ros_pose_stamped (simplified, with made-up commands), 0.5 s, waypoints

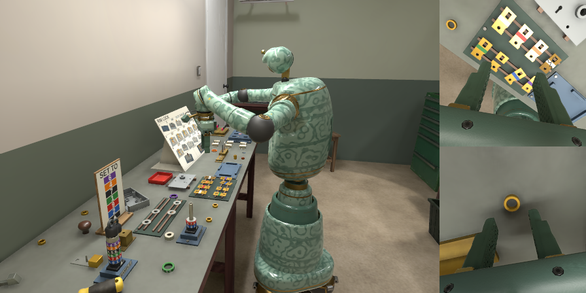R 628 -296 49, 1 0 -100, 3 100 0, 38. L 391 400 198, -1 0 -100, 48 -88 0, 50. Base. Camera 68 1474 558, 23 -93 -30, -97 -24 0
right_pose: {position: {x: 0.6280, y: -0.2963, z: 0.0494}, orientation: {x: 0.016, y: 1.000, z: 0.000, w: 0.005}}
right_gripper: {position: 0.0376}
left_pose: {position: {x: 0.3912, y: 0.3997, z: 0.1981}, orientation: {x: 0.968, y: 0.250, z: -0.003, w: 0.001}}
left_gripper: {position: 0.0504}
base: {forward: 0.0000, left: 0.0000, turn_left: 0.000}

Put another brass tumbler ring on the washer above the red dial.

right_pose: {position: {x: 0.6181, y: -0.2946, z: 0.0139}, orientation: {x: 0.016, y: 1.000, z: 0.004, w: 0.005}}
left_pose: {position: {x: 0.3909, y: 0.3988, z: 0.1986}, orientation: {x: 0.969, y: 0.249, z: -0.004, w: 0.004}}
